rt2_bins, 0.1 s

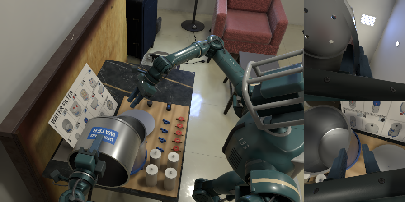R 561 -141 1023, 53 38 -76, 52 -85 -6, 30. L 569 200 1181, 0 -100 0, -1 0 100, 7. Base. Camera 333 682 1836, 12 -72 -69, -98 -20 3

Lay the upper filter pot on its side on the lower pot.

0 115 125 122 110 123 149 179 128 111 130 128 128 128 255 128 128 128
